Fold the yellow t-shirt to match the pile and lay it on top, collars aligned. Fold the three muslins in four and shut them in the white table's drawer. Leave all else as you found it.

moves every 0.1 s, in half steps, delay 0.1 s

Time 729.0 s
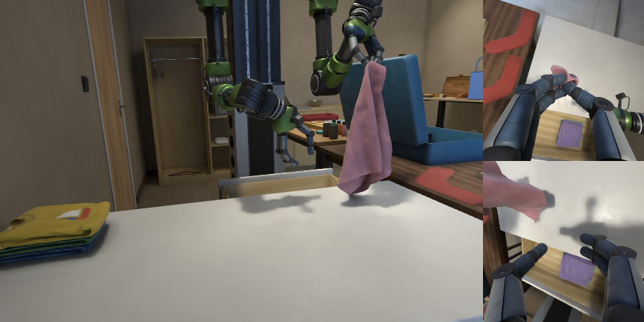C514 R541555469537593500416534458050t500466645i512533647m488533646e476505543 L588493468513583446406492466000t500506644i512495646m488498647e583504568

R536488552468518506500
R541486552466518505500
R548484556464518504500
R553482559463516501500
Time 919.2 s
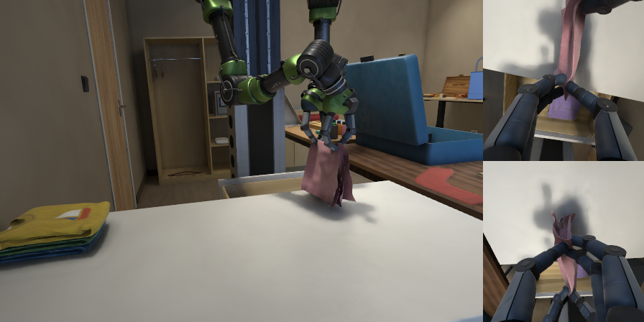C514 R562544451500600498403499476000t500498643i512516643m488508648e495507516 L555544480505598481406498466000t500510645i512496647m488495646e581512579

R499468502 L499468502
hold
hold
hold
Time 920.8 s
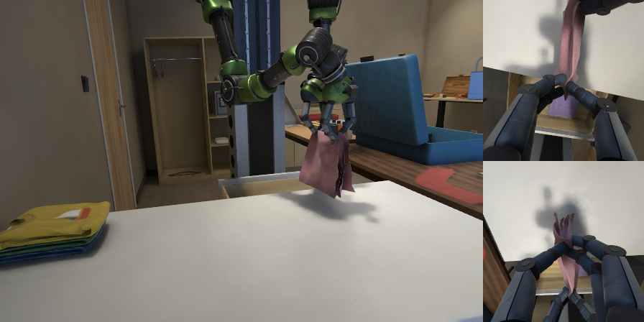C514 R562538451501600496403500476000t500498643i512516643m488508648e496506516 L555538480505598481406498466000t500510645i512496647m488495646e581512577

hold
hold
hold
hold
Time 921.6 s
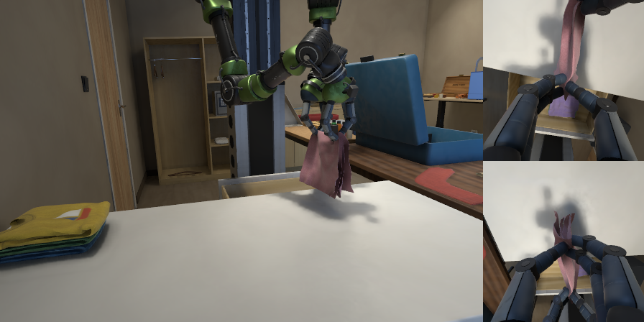C514 R562538451501600496403500476000t500498643i512516643m488508648e496506516 L555538480505598481406498466000t500510645i512496647m488495646e581512577

B486488515
B474478529
R492494507 L488494510498500499500 B466470539
B463468541
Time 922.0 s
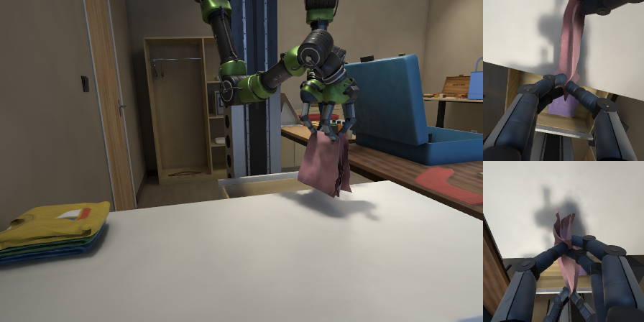C514 R563539456500600497404499472000t500498643i512516643m488508648e492506519 L555539484505598481408498462000t500510645i512496647m488495646e575512584

L491496504 B466470537
B475478528
B488489515
hold
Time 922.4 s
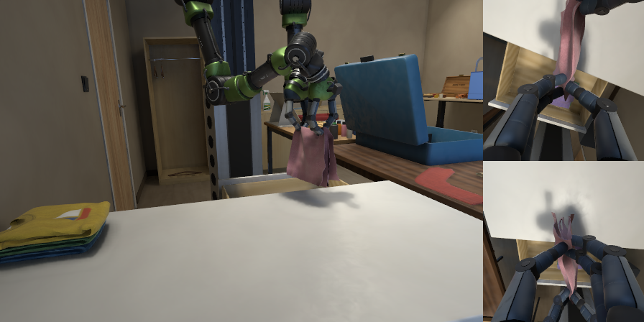C514 R556537472502600496408500461000t500498643i512516643m488508648e482506525 L545537499509598481412498452000t500510645i512496647m488495646e557512599

hold
hold
hold
hold
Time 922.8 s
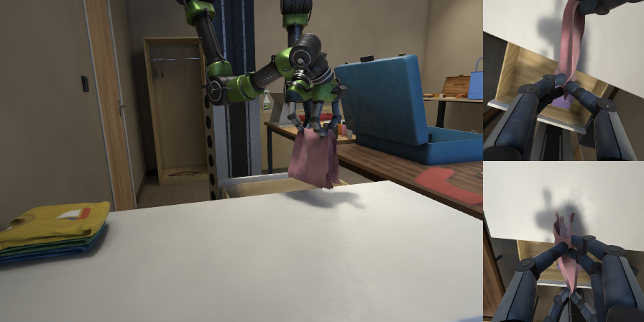C514 R560539470501600497408500461000t500498643i512516643m488508648e483506524 L548539498508598482413498451000t500510645i512496647m488495646e557512599

hold
hold
hold
hold
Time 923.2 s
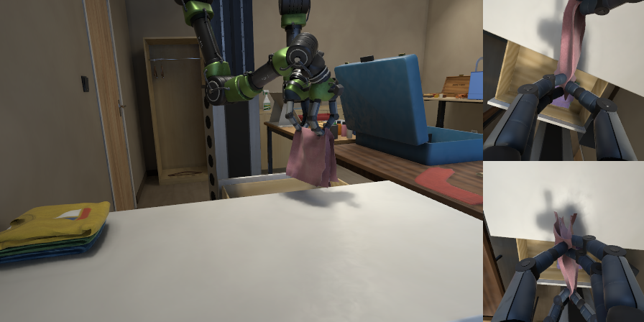C514 R558538472501600497408500461000t500498643i512516643m488508648e482506525 L546538499508598481413498451000t500510645i512496647m488495646e557512599

hold
hold
L496498503
hold
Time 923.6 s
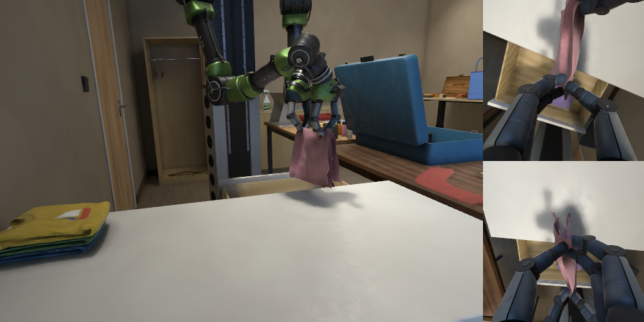C514 R558538471501600497408500461000t500498643i512516643m488508648e482506525 L547538498508598481413498451000t500510645i512496647m488495646e557512599

L497498501
R487500509500502500500 L486498511
R467500521 L469500522
R448498532500504500500 L451500534500502500500
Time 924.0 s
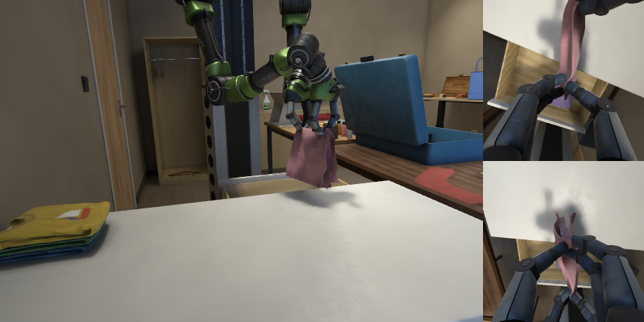C514 R558538471501600497408500461000t500498643i512516643m488508648e482506525 L546538498508598481413498451000t500510645i512496647m488495646e557512599

R440498539497506501500 L444500539497504501500
R434500541497506501500 L438500542
R433502542497506501500 L438500542
R431502543499506502500 L434500545499504502500
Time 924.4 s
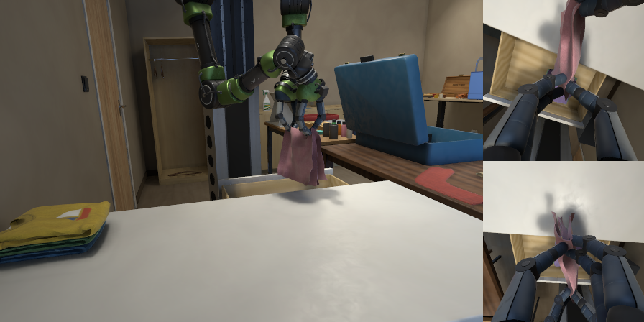C514 R548538478501600496407499464000t500498643i512516643m488508648e474510532 L537538505508598480412497453000t500510645i512496647m488495646e557512605

R428502544499506502500 L433502547
R424502547499506502500 L432504550499506502500
R420504551500508500500 L428504553499506502500
R418506555500508500500 L426506557500508500500
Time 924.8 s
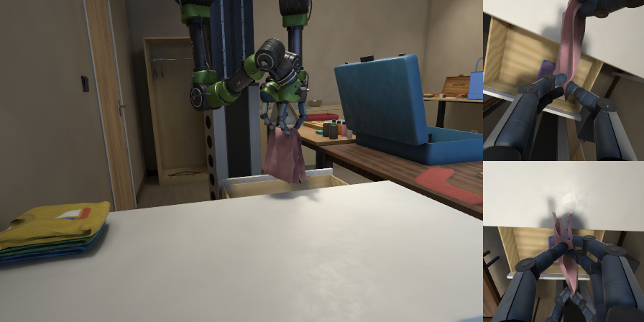C514 R535539485500600495405499467000t500498643i512516643m488508648e464512542 L525539512507598480411497454000t500510645i512496647m488495646e560511611

R417510557500508500500 L425508558500508500500
R421512554500508500500 L428512558502508501500
R422514552502508501500 L430514554501508503500
R426516548501508503500 L434516550501508503500
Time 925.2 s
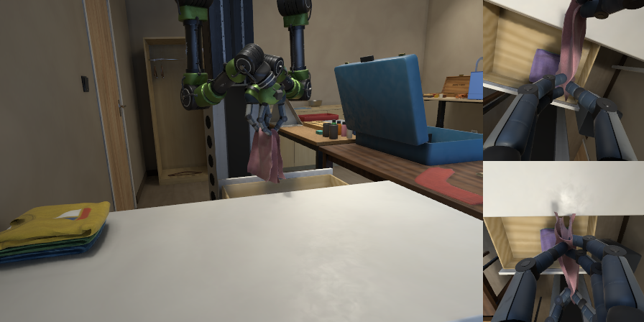C514 R520540495501600495404499472000t500498643i512516643m488508648e452511556 L511540522506598479409497459000t500510645i512496647m488495646e565511613

R429518542501508503500 L436518546500508500500
R436524537 L442524540500508500500
R440532530503502499500 L447532534502506501500
R446542526504498500500 L452542527502504501500
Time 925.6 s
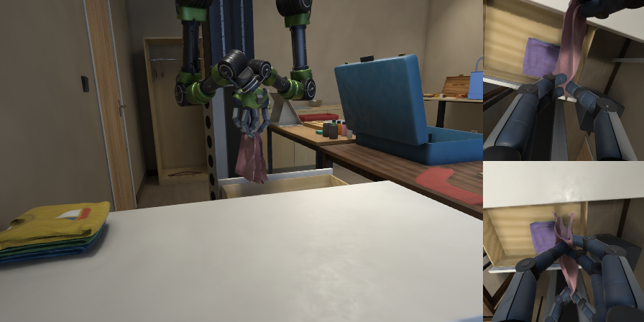C514 R508543502500600496403499477000t500498643i512516643m488508648e444508570 L500544530505598479407497463000t500510645i512496647m488495646e568510612

R451550522504498500500 L456550525502504501500
R457554518 L460554520502504501500
R462554517504498500500 L464554518502504501500
R474540511 L476538512
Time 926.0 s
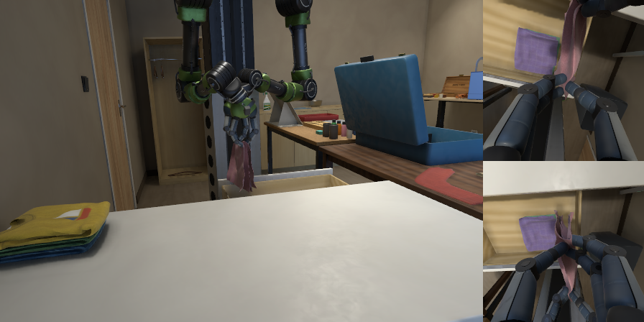C514 R498552506500600498403500476000t500498643i512516643m488508648e443505580 L492552535505598480406498466000t500510645i512496647m488495646e568511610

L488520505
hold
R500500500
hold
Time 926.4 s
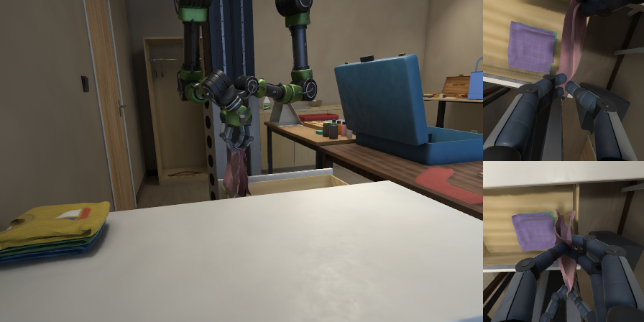C514 R495557508500600500403500475000t500499643i512516643m488508648e444504583 L488557536504598481406498467000t500510645i512496647m488495646e568511609

hold
hold
hold
R500500500
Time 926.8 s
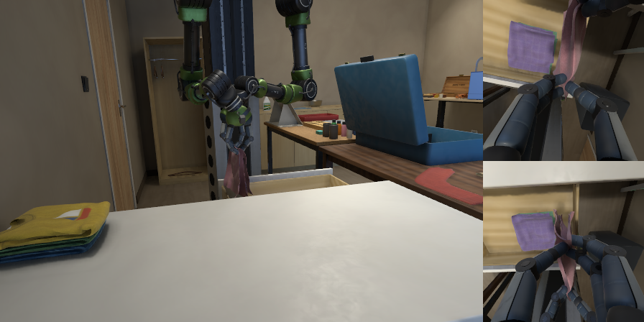C514 R495557508500600500403500475000t500499643i512516643m488508648e444504583 L489557536504598481406497467000t500510645i512496647m488495646e568511609

R501500498
hold
hold
hold
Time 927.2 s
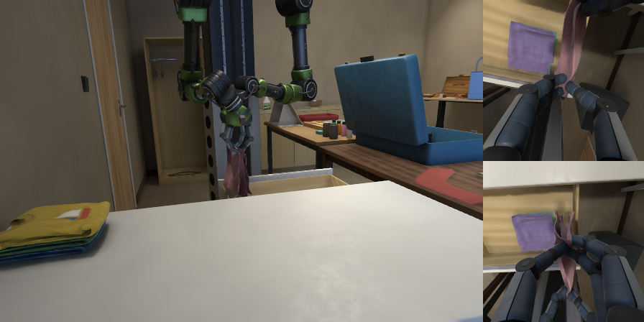C514 R495557508500600500403500475000t500499643i512516643m488508648e444504583 L489557536504598481406497467000t500510645i512496647m488495646e568511609

hold
R500502500 L500502500
R500514500e499514502 L500514500e500514500
R500532500e499532502 L502532501e502532501
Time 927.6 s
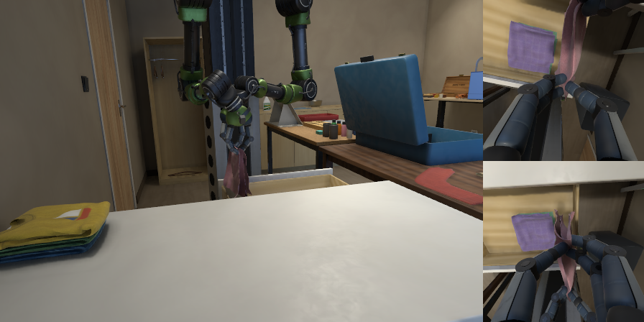C514 R495557507500600500403500475000t500499643i512516643m488508648e444504583 L489557536504598481406497467000t500510645i512496647m488495646e568511609

R499548502e499546502 L501548503e502546501
R499554502e499550502 L501554503e502550501
R500550500e497550501 L499548502e500550500
R502536501e498544499 L500536500e500544500
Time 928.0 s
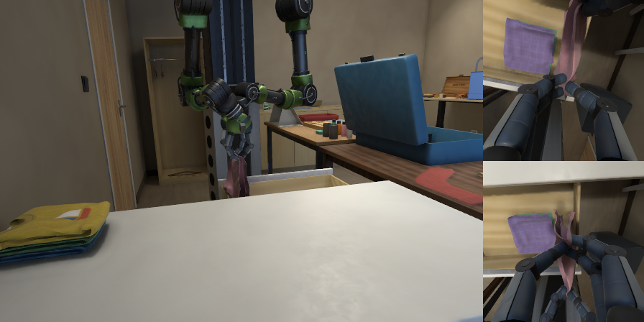C514 R495565508500600499403500475000t500499643i512516643m488508648e444510583 L489565536504598481406497466000t500510645i512496647m488495646e568517609

hold
hold
R500500500
hold
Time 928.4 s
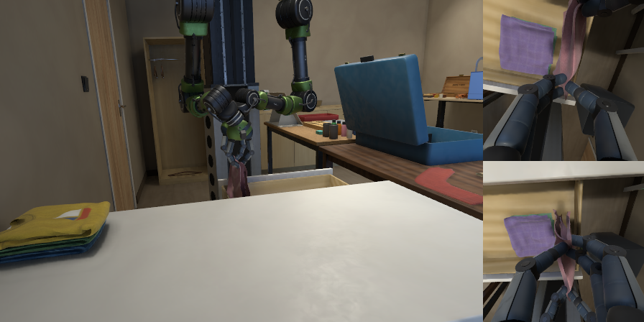C514 R495569508500600499403500475000t500499643i512516643m488508648e444516583 L489569536504598481406497467000t500510645i512496647m488495646e568523609

hold
hold
hold
hold
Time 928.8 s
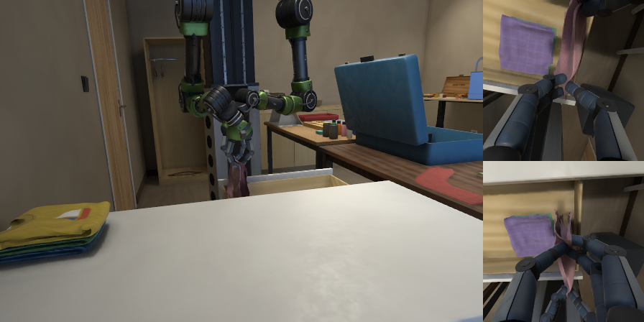C514 R495569507500600500403500475000t500499643i512516643m488508648e444516583 L489569536504598481406497467000t500510645i512496647m488495646e568523609

hold
hold
hold
hold
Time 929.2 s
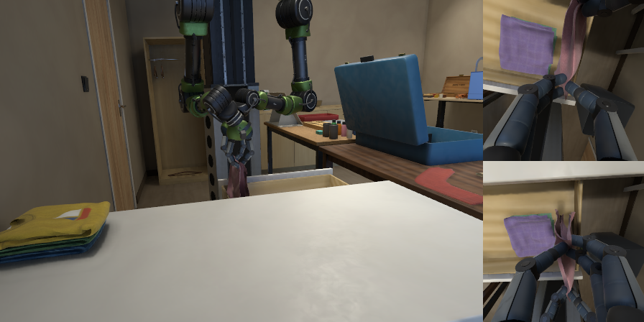C514 R495569507500600500403500475000t500499643i512516643m488508648e444516583 L489569536504598481406497467000t500510645i512496647m488495646e568523609

hold
hold
hold
hold
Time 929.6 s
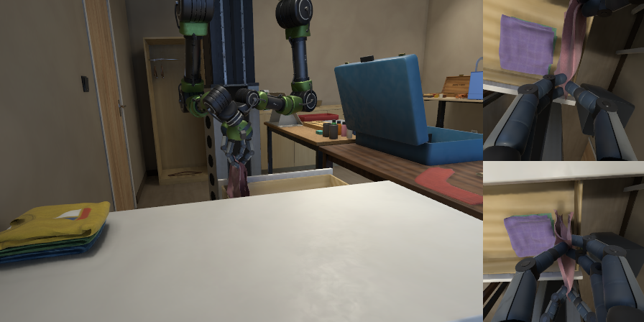C514 R495569507500600500403500475000t500499643i512516643m488508648e444516583 L489569536504598481406497467000t500510645i512496647m488495646e568523609

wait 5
R497514501502502501500 L496514503504502502500
R495528502504504500500 L495530502507502504500
R495540502506504501500 L495540502509502505500
R497542501508504502500 L498542504509502505500
